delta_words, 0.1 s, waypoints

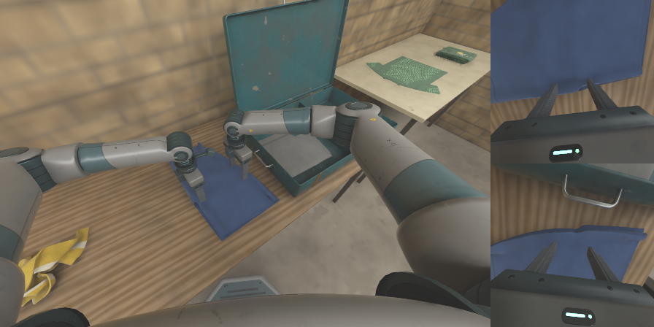R -29 656 472, 0 100 0, 59 0 -81, 78. L -189 655 367, 0 100 0, 58 0 -81, 74. Base. Head -5 52. Camera 711, 0 79 61, 100 0 0

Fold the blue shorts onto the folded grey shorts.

R left 2 down 2 away 1 cw 1 close 3 L right 2 down 2 near 3 tipaway 0 open 4 B500500500 E497499
